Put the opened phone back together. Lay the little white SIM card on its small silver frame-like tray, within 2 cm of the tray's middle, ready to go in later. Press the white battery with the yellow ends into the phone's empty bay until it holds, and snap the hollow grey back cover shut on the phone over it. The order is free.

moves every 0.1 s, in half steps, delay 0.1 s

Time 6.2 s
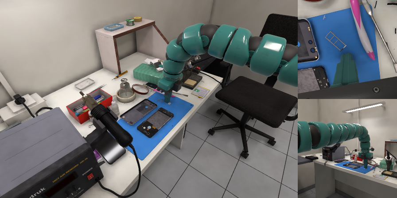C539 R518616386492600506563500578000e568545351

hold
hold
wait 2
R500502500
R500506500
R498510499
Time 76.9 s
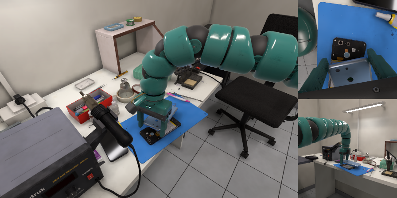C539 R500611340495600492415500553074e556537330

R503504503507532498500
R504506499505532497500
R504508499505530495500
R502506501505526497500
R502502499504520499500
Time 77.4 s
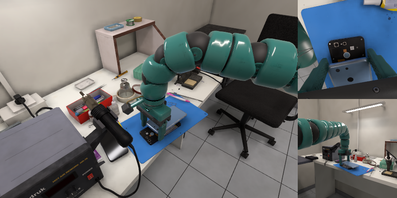C539 R501613340497600498435500576074e556540328

R504500501502514499500
hold
hold
R502498499
Re503528503
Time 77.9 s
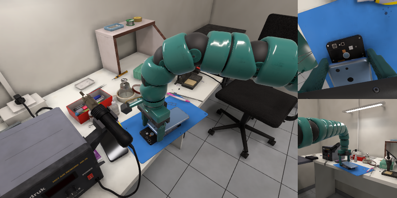C539 R501613341498600499441499581074e555538327

hold
hold
R495502495
R489504488498498501500
R483502485496498505500
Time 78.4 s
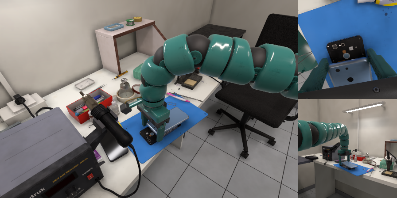C539 R501613340498600499441500581074e556542327

R478502481496498507500
R480502482496498505500
R483502485
R488500490499500502500
R494498492499500502500
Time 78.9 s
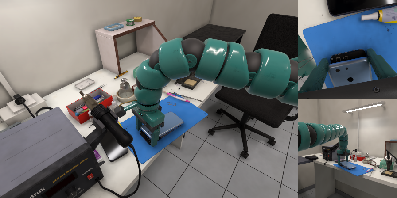C539 R495615336494600496440500580074e552543325

hold
hold
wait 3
R501498498
hold
hold
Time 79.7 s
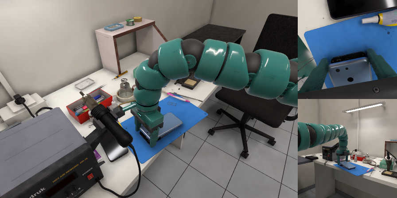C539 R495614336494600495440500580074e552544325

hold
hold
R501502498
R501506498
R502506499
R501504498
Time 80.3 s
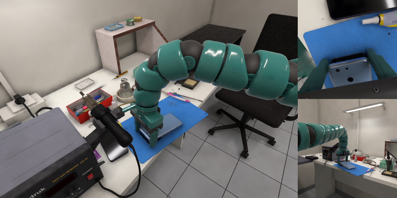C539 R495615336494600495440500580074e552544325

R499502498
hold
R499498496
hold
hold
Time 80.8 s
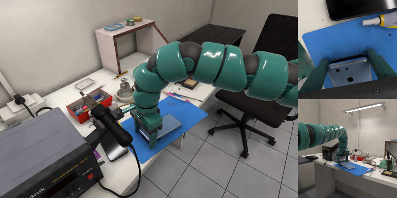C539 R494616335494600495440500580074e552544324

hold
R502498499500500500510
R502498499500500500505
hold
R501500498
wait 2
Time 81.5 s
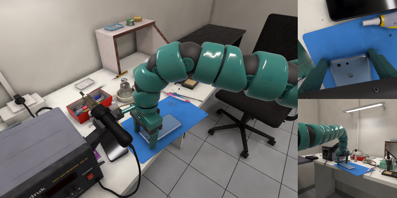C539 R494616335494600495440500580079e551544324

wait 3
R502490499
R504482501502500501460
R512478508502498499460
R525478515503498497460
R540486528504500495462
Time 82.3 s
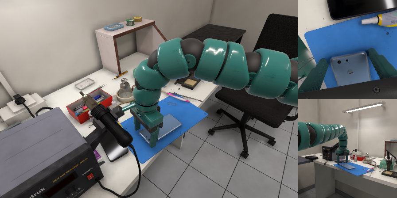C539 R495613336494600496439499579073e552543325

R548496534504500495500
R552502536504500493500
R547502532504500493500
R531502521
R518502511501500498500
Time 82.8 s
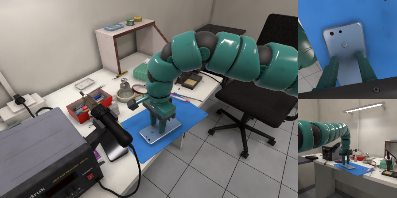C539 R507612345499600500439499579035e561542331

R508502502
hold
hold
hold
R501502498
R501506498
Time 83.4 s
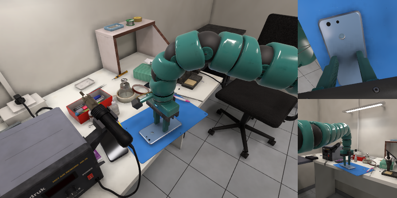C539 R509613346500600500439500579035e562543333

R501510498
R501512498
R501512498
R501516498
R501520498
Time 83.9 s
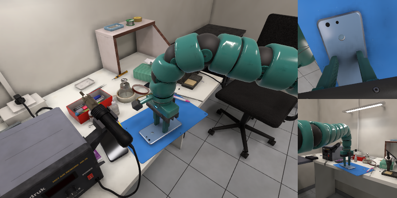C539 R509614346500600500439500579035e562544333

R501522498
hold
hold
R501510498
R501500498
R501490498
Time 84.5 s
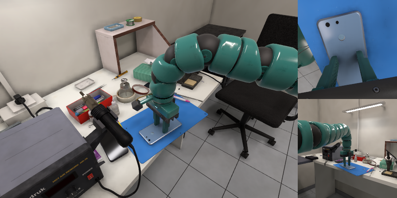C539 R509615346500600500439500579035e562544333

R501482498
hold
R501494498
hold
hold
R501498498
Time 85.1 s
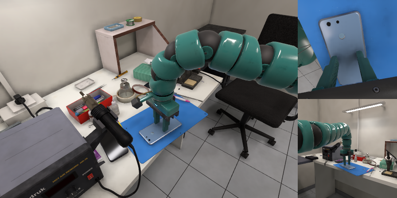C539 R509612346500600500439500579035e562543333

R501490498
R501478498e498480499
R501462498e498462499
R501452498e498452499
R502444499e500448500
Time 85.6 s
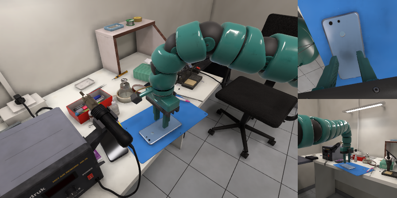C539 R509606346500600500439500579035e562538332

R502454499e499458502
R500458500
hold
R501492498e498490499
R503480497e498474499
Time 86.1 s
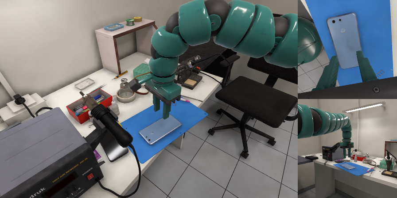C539 R509597347500600500439500579035e562529333

R501460496e500458500
R501452498e500446500
R501470498e498470501
R502468501
Re498482499
